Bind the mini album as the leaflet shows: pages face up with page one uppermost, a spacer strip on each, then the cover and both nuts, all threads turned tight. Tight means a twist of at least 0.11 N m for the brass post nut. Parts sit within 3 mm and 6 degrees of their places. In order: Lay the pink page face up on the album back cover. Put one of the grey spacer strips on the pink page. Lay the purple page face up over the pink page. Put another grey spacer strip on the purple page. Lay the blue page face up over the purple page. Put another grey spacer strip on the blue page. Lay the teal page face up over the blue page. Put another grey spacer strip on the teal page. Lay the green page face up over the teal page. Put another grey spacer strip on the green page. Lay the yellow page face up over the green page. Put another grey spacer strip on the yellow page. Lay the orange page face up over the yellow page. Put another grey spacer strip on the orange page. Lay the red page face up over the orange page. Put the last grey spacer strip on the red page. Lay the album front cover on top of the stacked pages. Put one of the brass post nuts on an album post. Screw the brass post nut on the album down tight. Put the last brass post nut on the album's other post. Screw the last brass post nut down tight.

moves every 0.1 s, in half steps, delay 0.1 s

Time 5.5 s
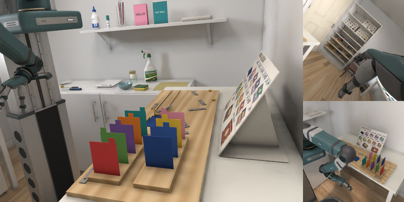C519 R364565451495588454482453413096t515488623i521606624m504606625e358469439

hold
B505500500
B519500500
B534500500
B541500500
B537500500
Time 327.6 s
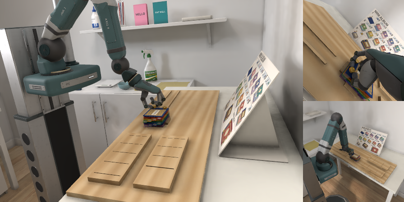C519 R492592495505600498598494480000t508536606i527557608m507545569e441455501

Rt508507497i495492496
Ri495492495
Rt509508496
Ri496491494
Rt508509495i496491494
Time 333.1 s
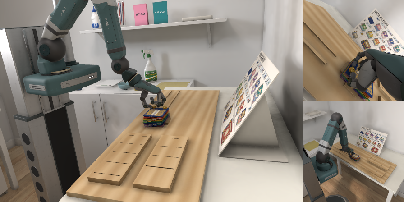C519 R492592495505600498598494480008t511531606i525563608m507545569e441455501

Rt500506499i500493498
Rt506510498i495490497
Rt507511497i493490496
Rt508508498i495492496
hold
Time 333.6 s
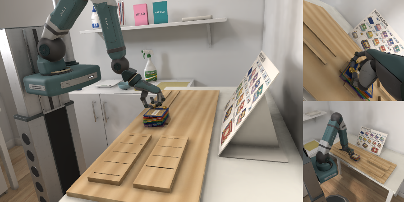C519 R492592495505600498598494480001t509536607i526558609m507545569e441455501

Rt508508496i496491495
Rt508508495i494491494
Rt509508495i495491494
Ri497491494
Rt507510494i498491494
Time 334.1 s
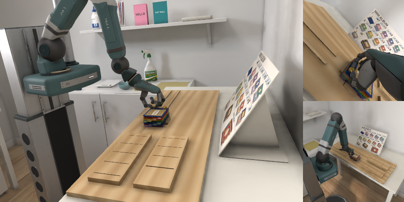C519 R492592494505600498598494480004t514534607i522560609m507545569e441455501

Rt507510494
hold
Rt502499499i500501499
Rt501498500i500505500
Rt499497500
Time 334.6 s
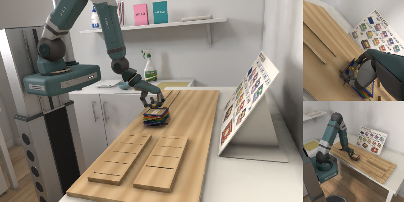C519 R492592494505600498598494480005t519532606i518561608m507545569e441455501

Rt496498500i503503500
Rt491500500i507499500
Rt489502500i510497500
Rt491503500i508495500
Rt497505499i503494499
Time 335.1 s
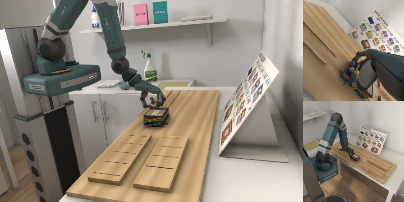C519 R492592495505600498598494480007t509531606i527562608m507545569e441455501

Rt503509498i496491497
Rt507511497i494489496
Rt508508498
R500502500i495492495
Rt508507496
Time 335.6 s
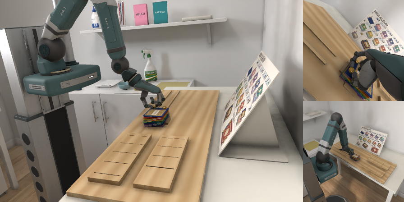C519 R492592494506600498598494480000t509536607i528557609m507545569e441455501

Rt508507495i494492494
Rt509508495
Rt509509495i496491494
Rt508509495i497490494
Rt508510494i498490494
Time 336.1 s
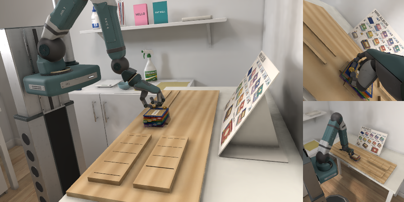C519 R491592494505600498598494480004t514534607i521560609m507545569e441455501

hold
Rt503499499i499500499
Rt501498499i499504499
Rt501497500i499505500
Rt498498500i501503500
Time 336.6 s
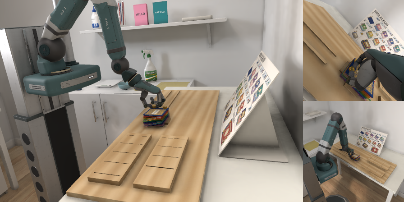C519 R492592495505600498598494480007t519531606i518562608m507545569e441455501

Rt494500500i506501500
Rt489501500i510498500
Rt489502500i510496500
Rt494504500i505495500
Rt501507499i498492498
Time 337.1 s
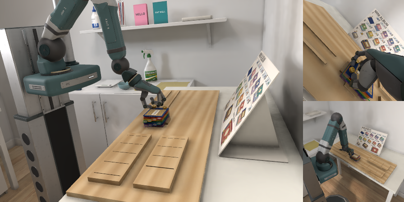C519 R492592495505600498598494480006t507532606i529562608m507545569e441455501

Rt506511497i494489496
Rt507511496i494490495
Rt508508497i495492496
hold
Rt509507496
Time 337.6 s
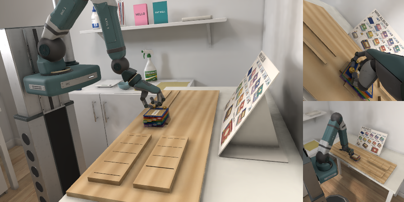C519 R492592495505600498598494480001t509535607i526558609m507545569e441455501

Rt509508495i496491494
Ri496491494
Rt508509495i495491494
Rt508510494
Rt508510494
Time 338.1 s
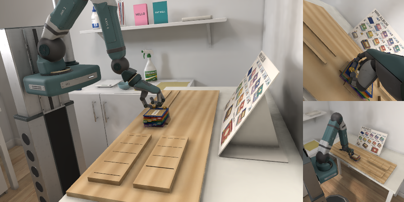C519 R491592494505600498598494480004t514533607i520560609m507545569e441455501

Ri501491495
Rt502499499i500502500
Rt501497499i499505500
Rt499497500i500505500
Rt495499500i504502500
